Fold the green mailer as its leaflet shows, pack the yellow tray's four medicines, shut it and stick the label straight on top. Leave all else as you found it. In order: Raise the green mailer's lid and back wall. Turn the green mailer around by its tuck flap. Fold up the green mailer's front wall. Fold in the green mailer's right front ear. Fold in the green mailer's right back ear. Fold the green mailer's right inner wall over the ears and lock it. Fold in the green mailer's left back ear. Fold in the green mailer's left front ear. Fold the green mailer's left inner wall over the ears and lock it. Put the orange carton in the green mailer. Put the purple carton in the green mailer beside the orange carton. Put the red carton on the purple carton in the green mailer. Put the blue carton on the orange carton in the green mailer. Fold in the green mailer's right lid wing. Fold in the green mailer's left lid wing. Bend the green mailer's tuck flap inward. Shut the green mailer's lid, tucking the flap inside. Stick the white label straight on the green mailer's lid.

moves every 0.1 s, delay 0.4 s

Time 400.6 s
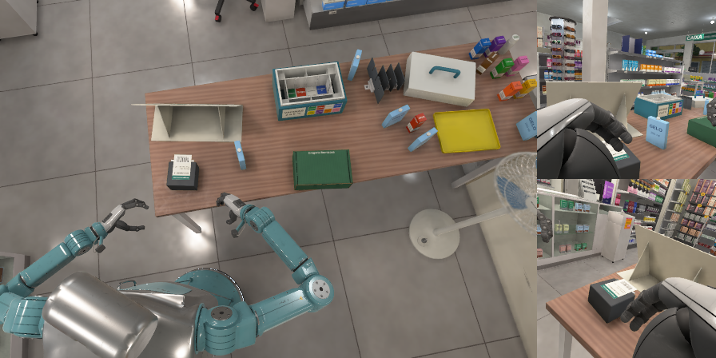C573 R459820316456589486457493590059t515509624i521584625m504584625e534775243 L384817312578562504484526405060t515491624i521416625m504415625e289790239

B496518496
B497512497
B498507499
B499504499
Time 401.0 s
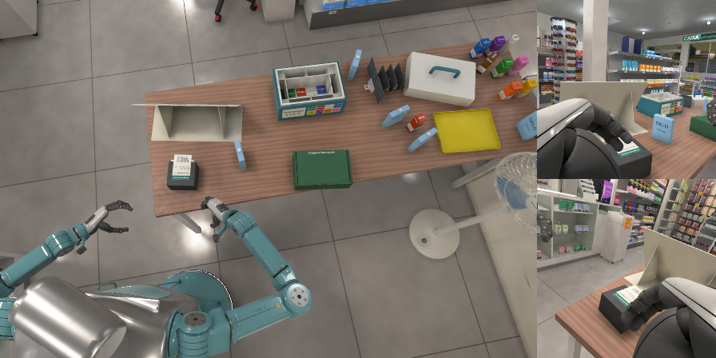C573 R445820313456589487459493591059t515509624i521584625m504584625e519775239 L371817310578562502482526405060t515491624i521416625m504415625e274790239

B499507496
B499514492
B497524487
B496533483
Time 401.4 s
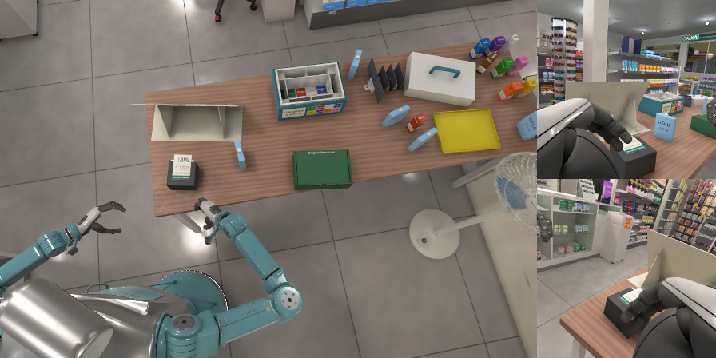C573 R440820312456589487459493591059t515509624i521584625m504584625e513775237 L365817310578562501481526405060t515491624i521416625m504415625e268790239

B495540479
B495547475
B494553471
B494557469
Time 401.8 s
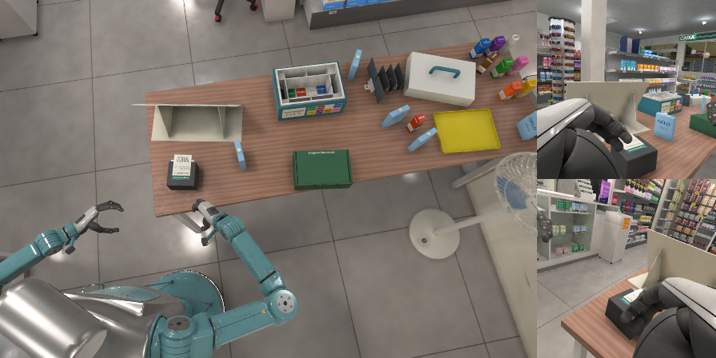C573 R437820311455589488461493592059t515509624i521584625m504584625e508775234 L362817310578562499479526406060t515491624i521416625m504415625e263790242

L499500500 B493561467
B493565465
B493568463
B493569463
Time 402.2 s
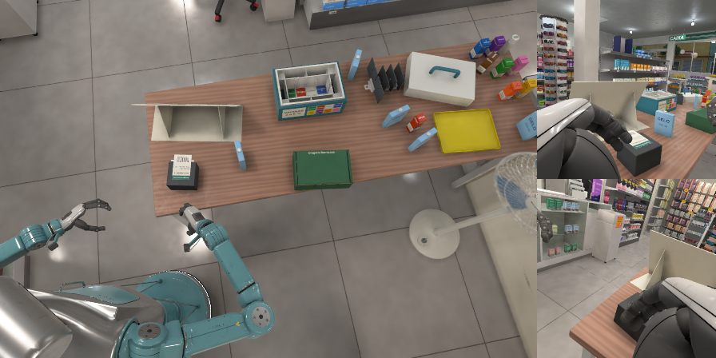C573 R424820307455589492468493595059t515509624i521584625m504584625e488775225 L349817312578562494472526408060t515491624i521416625m504415625e245790251

B493569463
B493568463
B493566464
B494563466
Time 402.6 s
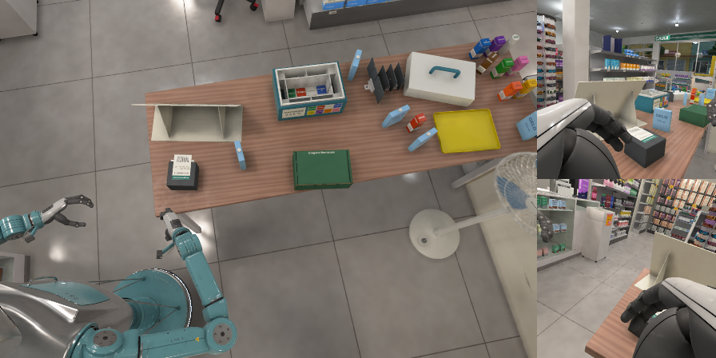C573 R404820303454589497479493597059t515509624i521584625m504584625e461775215 L331817316577562485462526411060t515491624i521416625m504415625e221790267

B494559468
B494554471
B495548474
B495541478
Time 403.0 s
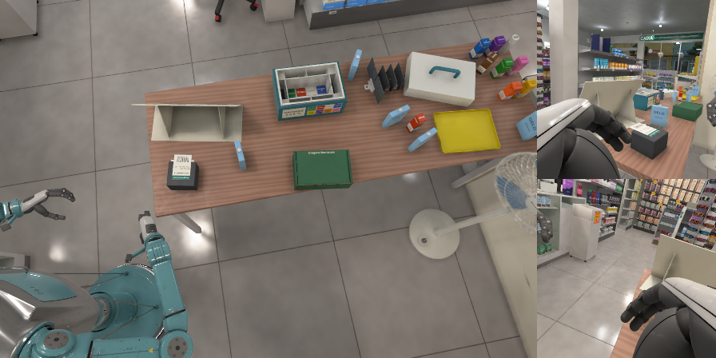C573 R384820301454589502490493599059t515509624i521584625m504584625e430775207 L313817322575562477452526416060t515491624i521416625m504415625e198790286

B496534481
B497527485
B498518490
B498510495
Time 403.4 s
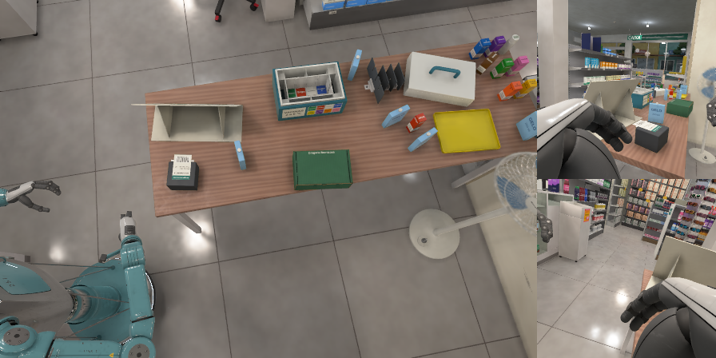C573 R367820301455589506499493600059t515509624i521584625m504584625e405775204 L298817329572562470445526421060t515491624i521416625m504415625e181790304

hold
hold
hold
hold
